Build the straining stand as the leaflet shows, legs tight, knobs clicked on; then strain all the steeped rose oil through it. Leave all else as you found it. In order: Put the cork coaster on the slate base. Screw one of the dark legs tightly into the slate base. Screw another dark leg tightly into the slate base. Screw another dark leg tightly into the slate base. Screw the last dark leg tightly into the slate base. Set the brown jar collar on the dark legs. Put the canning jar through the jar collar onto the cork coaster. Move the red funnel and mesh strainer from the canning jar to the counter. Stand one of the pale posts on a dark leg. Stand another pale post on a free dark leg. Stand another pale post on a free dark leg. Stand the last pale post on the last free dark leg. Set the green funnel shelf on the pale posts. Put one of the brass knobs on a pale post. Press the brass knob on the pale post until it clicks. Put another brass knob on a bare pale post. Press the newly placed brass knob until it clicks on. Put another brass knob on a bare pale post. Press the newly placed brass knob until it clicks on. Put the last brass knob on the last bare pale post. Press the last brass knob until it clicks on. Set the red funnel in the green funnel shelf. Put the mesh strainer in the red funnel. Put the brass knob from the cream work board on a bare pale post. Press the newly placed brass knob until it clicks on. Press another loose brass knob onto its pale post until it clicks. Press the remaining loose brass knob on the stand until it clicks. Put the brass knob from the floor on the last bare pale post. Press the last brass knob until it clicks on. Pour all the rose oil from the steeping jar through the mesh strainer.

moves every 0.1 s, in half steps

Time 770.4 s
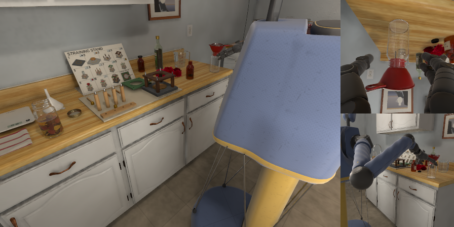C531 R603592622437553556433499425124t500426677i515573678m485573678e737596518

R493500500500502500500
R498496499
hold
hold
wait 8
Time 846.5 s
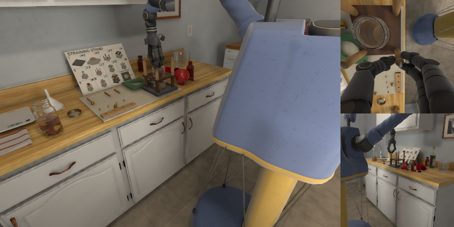C531 R472580513505600496560493420007t500485676i515517677m485513677e561464570

R501508496500500500500
R501498496
hold
hold
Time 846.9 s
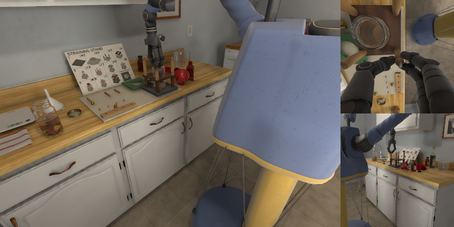C531 R472580513505600496560493420007t500485675i515517677m485513677e561464569

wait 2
R501498498
Rt500509497i500491497m500494498
Rt500501500i500499500m500499500
Rt500499500i500501500m500501500
R501498496t500498500i500503500m500503500
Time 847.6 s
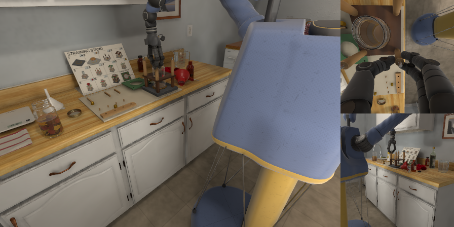C531 R472580513505600496560493420010t500484676i515519678m485514678e562464570

Rt500497500i500503500m500504500
Rt500492500i500507500m500510500
Rt500486500i500512500m500515500
Rt500489500i500509500m500512500
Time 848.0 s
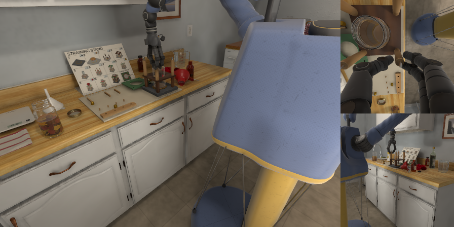C531 R472580513505600496560493420025t500476676i515525678m485522677e561464569

Rt500494500i500503500m500506500
hold
hold
hold
R500480497t500491500i500508500m500508500
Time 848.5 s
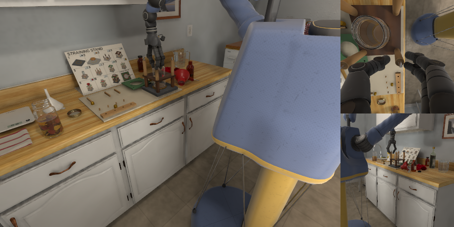C531 R472580513505600496560493420036t500470676i515529678m485529678e561464569

R500460497500498500500t500483500i500517500m500517500
R500448493500488500500t500476500i500524500m500524500
R497446490500476500500t500473500i500527500m500527500
R482446501502454501500t500472500i500528500m500528500e500462463
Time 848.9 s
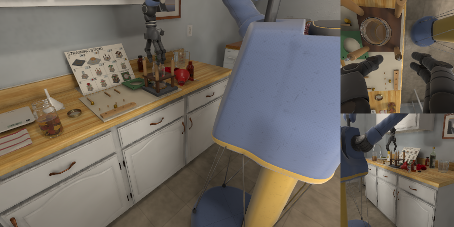C531 R472571512506600496566493425080t500447677i515550678m485550678e564460567

R466450519502434501500t500472500i500529500m500529500e496454449
R451458538502422501500t500472500i500528500m500528500e492452441
R443470555500420503500t500473497i500528497m500528497e487462448
R438484569500420503500t500480496i500521495m500521495e479476459
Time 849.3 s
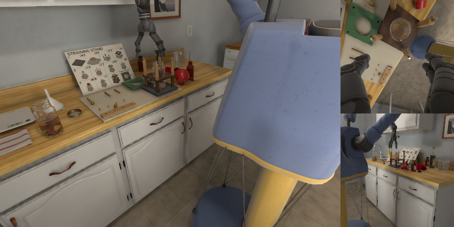C531 R462562520506600499595494468151t500412677i515586678m485586678e562450555

R435494573499420504500t500488496e468488466
R432518577499420504500t500494497
R433546575501420506500
R442578567502428504500t500499499e445550523
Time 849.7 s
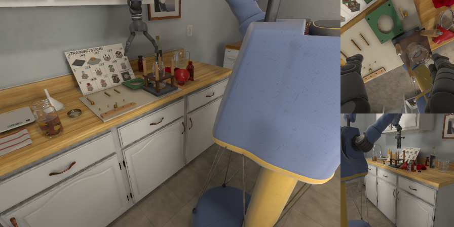C531 R448566536504600500597496525152t500400672i515598674m485598674e554450549

R453598552502442504500e443590565
R467614538500456503500e448604579
R478620529500468503500
R485618516500476503500e461586551
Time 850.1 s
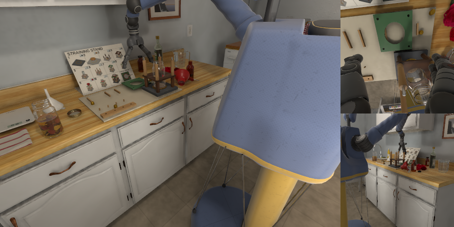C531 R440588546503600501582497557152t500400672i515598674m485598674e544467561

R488608506500482503500e466606565
R495596504502486501500e471604561
R496580505502490501500
R497560500
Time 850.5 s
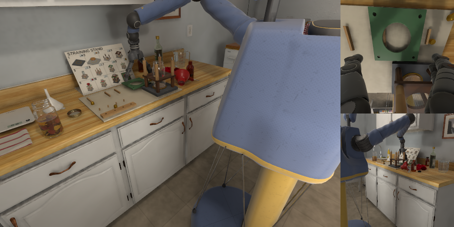C531 R438609548503600501575497566152t500400672i515598674m485598674e538484571

R500538497500498503500
R501522496499498502500
R501508498500498500500
hold
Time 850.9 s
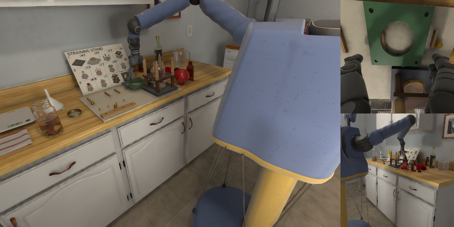C531 R438615548502600501574498567152t500400672i515598674m485598674e537488572

hold
R501496496
hold
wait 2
R500500497
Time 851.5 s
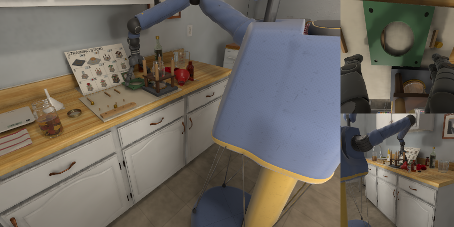C531 R438615548502600501574498567152t500400672i515598674m485598674e536488572

R498504499502500501500
R497506500
R496508499500500503500
R497508498
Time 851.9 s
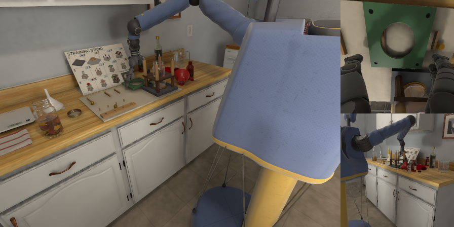C531 R437617548501600501574498567152t500400672i515598674m485598674e536489572

R498510499
R500510497
R500510497
R500508497
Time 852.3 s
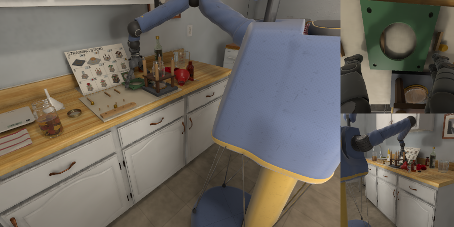C531 R436619548501600501574498567152t500400672i515598674m485598674e535490573

R501508498
R502508497
R502508497
R500508497
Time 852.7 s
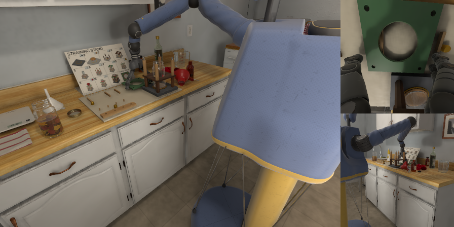C531 R437622548501600501574498567152t500400672i515598674m485598674e535492574

hold
R500500497
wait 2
R502496497t500506503i500495503m500495503
R502494497
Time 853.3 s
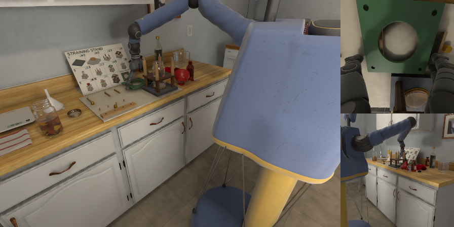C531 R437622548501600501574498567152t500401672i515598674m485598674e535492574

Rt500505503i500495503
R500496497i500494503m500495503
Rt500502501i500494502m500495502
Rt500503501i500495501m500495501
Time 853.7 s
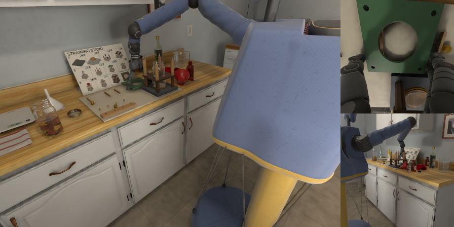C531 R437622548501600501574498567152t500407676i515590678m485590678e535492574

Rt500504501i500495500m500495500
Rt500499500i500501500m500495500
Rt500508504i500493503m500494503
Rt500518507i500486505m500487505
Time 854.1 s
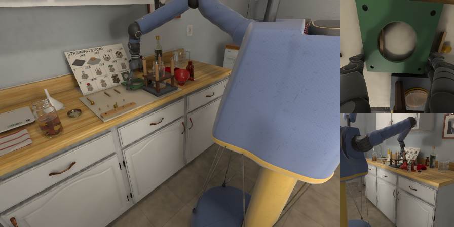C531 R436622548501600501574499567152t500407676i515588679m485588678e535492574

R500494497t500528508i500479506m500481506
R501480498m500480505
R501460498t500527507i500479505m500479505
R500442497502500501500
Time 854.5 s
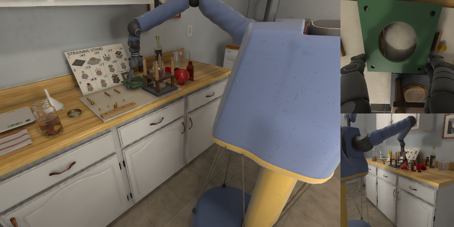C531 R436617549501600501574499567152t500409677i515587679m485587678e536490573

R500432497503500502500e512464487
R499412502505500504500e519452482
R499390504506500505500e528442479
R505374504508500506500e535438476
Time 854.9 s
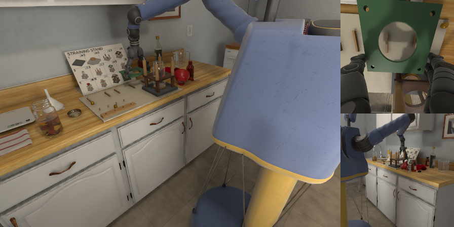C531 R436598550497600505574499567152t500409677i515587679m485587679e541480570

R509368502508500506500e539436475
R515366496506500505500e542436474
R524368491505500504500e545436474
R542376481503500502500
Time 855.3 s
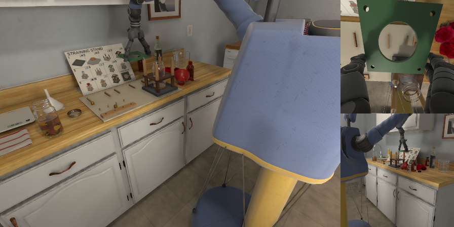C531 R440571549493599509574499567152t500409677i515587679m485587679e552465565

R560390470
R583422457498500496500
R601456446495500494500e567476511
R610488437492502491500e570470503
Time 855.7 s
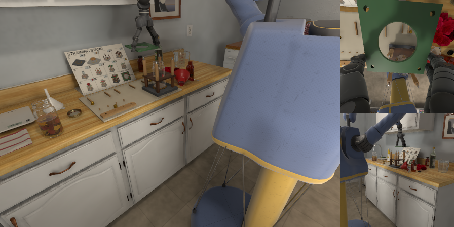C531 R458557541495600507574499567152t500409677i515587679m485587679e567457565

R612506431490502490500e567472501
R603518430492500491500e556490512
R592524434493500492500e545508524
R575528444495500494500e529516524
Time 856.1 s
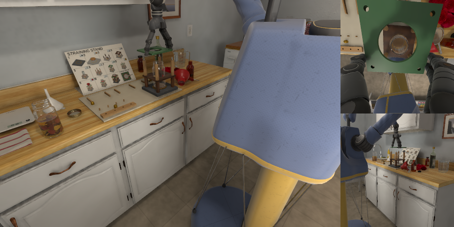C531 R479561528500600503575499567152t500409677i515587679m485587679e580453566

R559528452495500494500e519516522
R540524460
R527518470
R513508482
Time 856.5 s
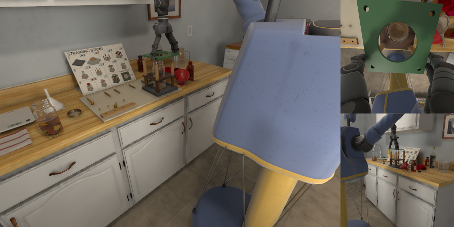C531 R487566521502600501575498567152t500409677i515587679m485587679e583455569

hold
R501498496
hold
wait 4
R500498500
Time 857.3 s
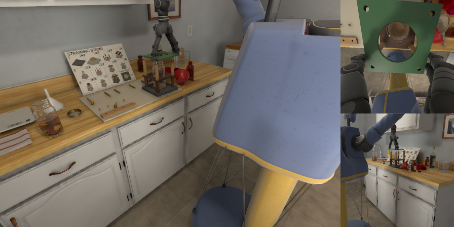C531 R487566521502600501574498567152t500409677i515587679m485587679e583455569

R496498502
R494498505
R492498507502502501500
R494500505
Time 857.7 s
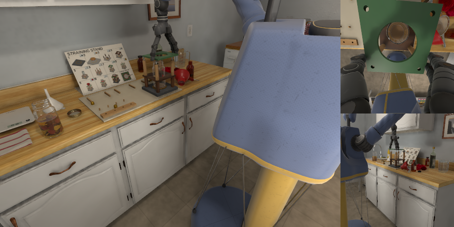C531 R486566522502600501575498566152t500409677i515587679m485587679e582456570

R494500505502500501500
R494498505
R494498505500500503500
R494498505
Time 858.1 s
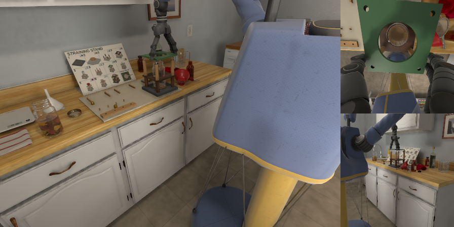C531 R484567524501600501575499566152t500409677i515587679m485587679e582456570

R494498505502500501500
R494498505
R494500505502500501500
R494502505
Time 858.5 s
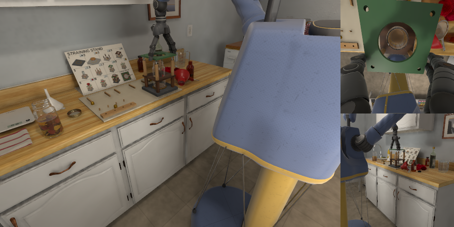C531 R482567526500600501575499566152t500409677i515587679m485587679e581457570

R494502505502500501500
R495504504
R497506500502500501500t500525507m500478505
R501508498e499504504
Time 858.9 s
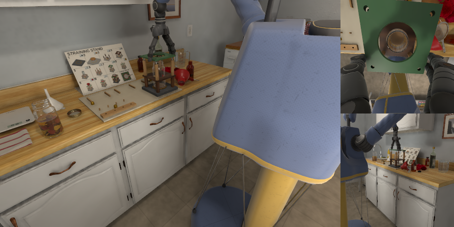C531 R481569527500600502575499566152t500409677i515586679m485586679e580457571

R502510497e499504504
R501508496e498506506
R500508497e497510508
R500508497e498508506
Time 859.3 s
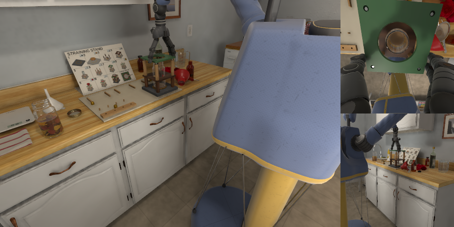C531 R481572528500600502575499566152t500409677i515586679m485586679e580458571

R501510496
R501508496
R501508496
R500508497
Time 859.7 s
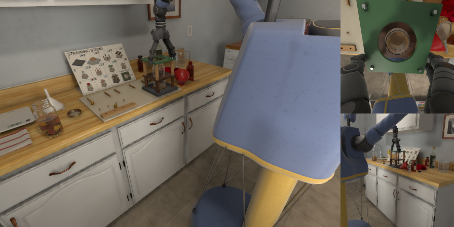C531 R481574527500600502575499566152t500409677i515586679m485586679e579459572

hold
R502496497
hold
hold
hold
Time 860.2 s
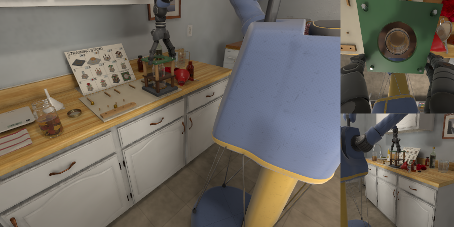C531 R481574527500600502575499566152t500409677i515586679m485586679e579459572

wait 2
R500498497t500517505i500487503m500486504
Rt500504501i500497501m500497501
Rt500499500i500501500m500501500
Rt500498499i500503500m500503500
Rt500497499i500503499m500503500
Rt500496498i500506498m500506498
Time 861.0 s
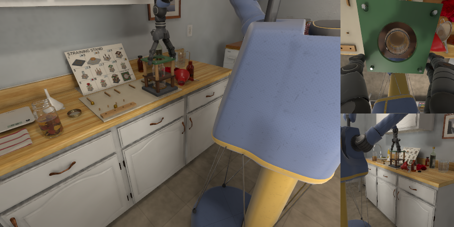C531 R481574527500600502575499566152t500406675i515589678m485590678e579459572

Rt500492495i500509495m500510495
Rt500495496i500509495
hold
hold
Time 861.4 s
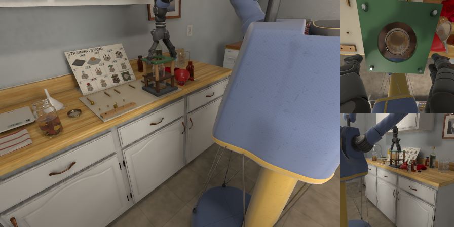C531 R481574527500600502575499566152t500399671i515598674m485599674e579459572

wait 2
Rt500500501
hold
R502490497
R502474497
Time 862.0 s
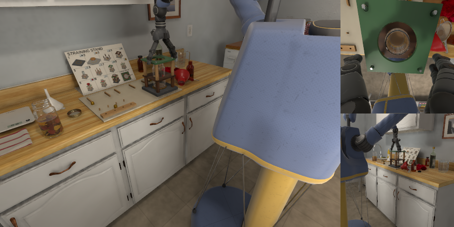C531 R481574527500600502575499566152t500399671i515599673m485599673e579459572

R500458497
R500452497
R501460496
R501476496
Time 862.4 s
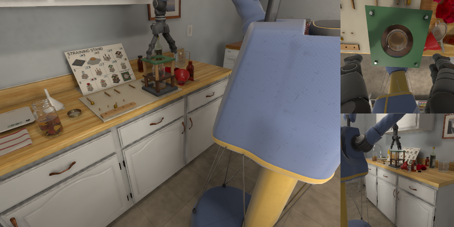C531 R481565527499600502575499566152t500399672i515599673m485600673e582456570

hold
hold
R492482517503518502500t500503502i500499501m500496502
R485468539508536506500t500511505i500490505m500488505e510490493
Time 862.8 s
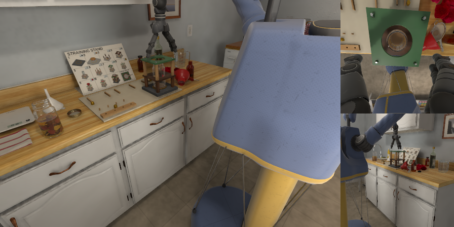C531 R481564529499600503578499563152t500400672i515599673m485599673e582456570

R475464566514552511500t500513505i500488505m500486505e509488492
R467470588519560514500t500512503i500488504e500494493
R457480603521562518500t500505501i500491502m500490501e493502500
R454492611523560520500i500487501m500488500e488508503
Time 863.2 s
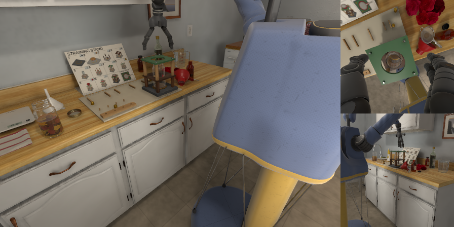C531 R474558547493599515596502527150t500413677i515586678m485585678e583454568

R454500611523556522500i500488500m500489500e484512508
R454506611522554524500t500506500i500489500m500489500e479516512
R454516608519554524500t500511500i500489500m500489500e474524515
R455530603515554524500t500511500i500489500m500489500e464532518
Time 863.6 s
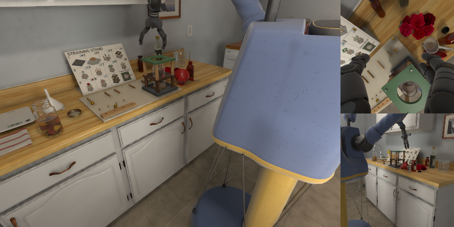C531 R464559570487594532598517489130t500418677i515572678m485570678e579457570

R456554592508552519500t500510500i500489500m500489500
R459578574503548512500t500509500i500489500m500488500
R468602546495542504500t500509500i500489500m500488500
R478616519488534496500t500509500i500489500m500488500e426568525
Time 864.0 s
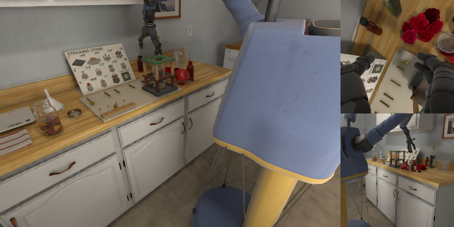C531 R455574587492593536587525456105t500430677i515558678m485557678e567467574

R489620494483526490500t500509500i500489500m500488500e427568520
R496618479481518486500t500510500i500488500m500488500e428568516
R501608468480512483500t500510500i500488500m500488500
R504596465482508484500t500510500i500488500m500488500
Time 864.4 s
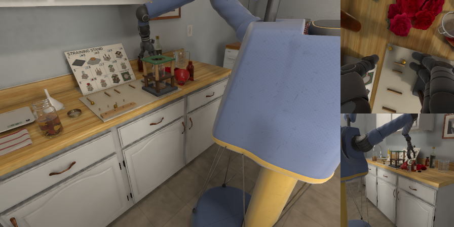C531 R454599584506597524581509441080t500442677i515545678m485543678e552480577

R504578468485504486500t500510500i500488500m500488500
R503562472486502489500t500511500i500488500m500488500
R502544477489502492500t500511500i500487500m500494500
R503530482492502494500t500512500i500494500m500494500
